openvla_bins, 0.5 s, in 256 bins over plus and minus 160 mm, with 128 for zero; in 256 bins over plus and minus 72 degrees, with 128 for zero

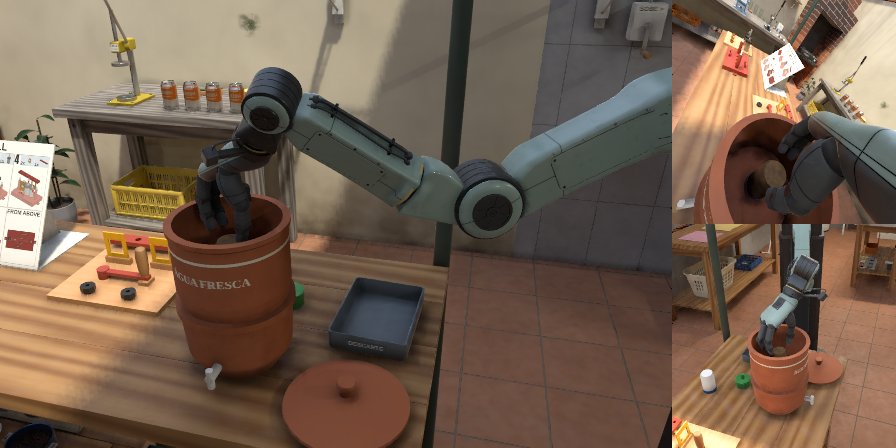R -179 4 924, 1 89 45, -66 -33 67, 57, tips 20 19 148, 31 95 150, 8 95 150, -13 49 79. Camera 681, -1 -89 -45

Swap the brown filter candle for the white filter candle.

128 153 141 128 142 134 96 128 136 128 128 120 128 128 120 128 128 128 128
